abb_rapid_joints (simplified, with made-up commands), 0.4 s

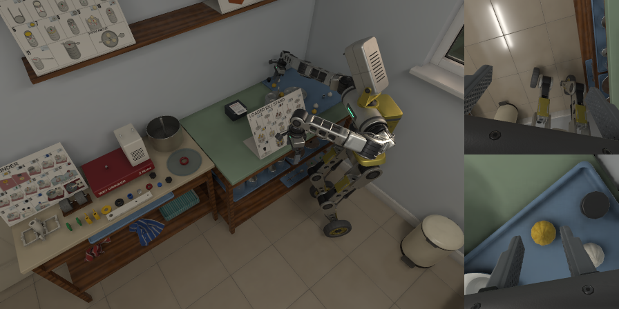R joints 85 52 117 32 -91 -75 90, 327 -742 865, 28 1 -96, 4 -100 0, 43. L joints 132 34 -117 74 -57 99 -146, 490 231 1166, 0 0 -100, 0 -100 0, 110. Torso joints 401. Base. Camera 839 1038 2154, -6 -64 -76, -99 12 -3
T_ROB_R: MoveAbsJ [85.1,52.3,116.5,32.2,-91.2,-75.0,90.3], v10, fine, tool0;
T_ROB_R: g_MoveTo 43.5;
T_ROB_L: MoveAbsJ [132.3,34.3,-117.2,74.1,-57.3,98.7,-146.0], v10, fine, tool0;
T_ROB_L: g_MoveTo 110.0;
Set_torso [401.2];
Set_base [0.0,0.0,0.0];

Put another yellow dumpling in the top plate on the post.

T_ROB_R: MoveAbsJ [80.8,53.2,119.2,29.0,-89.9,-73.7,91.6], v50, fine, tool0;
Set_base [-0.3,0.0,0.0];
